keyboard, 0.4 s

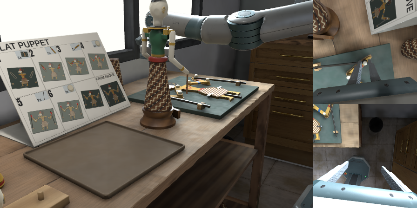R 654 79 1445, 0 100 0, 65 0 76, 128. L 2 317 1154, 0 100 0, -80 0 60, 24. Base. Camera 365, 0 31 95, 100 0 0

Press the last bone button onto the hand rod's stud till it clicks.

L> r3 x24
